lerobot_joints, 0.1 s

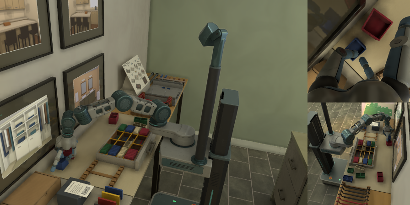R joints 2 -48 59 53 23 60 -158, 659 332 852, 21 -6 -98, -98 -7 -20, 11, tips 0 -15 157, 124 0 138, 0 15 157, -124 0 139. Torso joints 561. Base. Camera -83 1344 1749, 22 -88 -41, -96 -28 7
{"j1.pos": 2.1, "j2.pos": -48.4, "j3.pos": 58.9, "j4.pos": 52.8, "j5.pos": 22.8, "j6.pos": 60.4, "j7.pos": -158.2, "grip.pos": 7, "thumb_x.pos": 0.0, "thumb_y.pos": -14.8, "thumb_z.pos": 157.1, "index_x.pos": 124.0, "index_y.pos": 0.0, "index_z.pos": 138.2, "middle_x.pos": 0.0, "middle_y.pos": 14.9, "middle_z.pos": 157.4, "ring_x.pos": -123.5, "ring_y.pos": 0.0, "ring_z.pos": 138.6, "t1.pos": 561.2, "forward.pos": 0.0, "left.pos": 0.0, "turn_left.pos": 0.0}

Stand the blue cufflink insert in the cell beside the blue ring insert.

{"j1.pos": 2.1, "j2.pos": -48.4, "j3.pos": 59.3, "j4.pos": 52.8, "j5.pos": 22.6, "j6.pos": 60.0, "j7.pos": -157.9, "grip.pos": 7, "thumb_x.pos": 0.0, "thumb_y.pos": -15.1, "thumb_z.pos": 157.2, "index_x.pos": 123.9, "index_y.pos": 0.0, "index_z.pos": 138.3, "middle_x.pos": 0.0, "middle_y.pos": 15.0, "middle_z.pos": 157.3, "ring_x.pos": -123.8, "ring_y.pos": 0.0, "ring_z.pos": 138.2, "t1.pos": 561.2, "forward.pos": 0.0, "left.pos": 0.0, "turn_left.pos": 0.0}
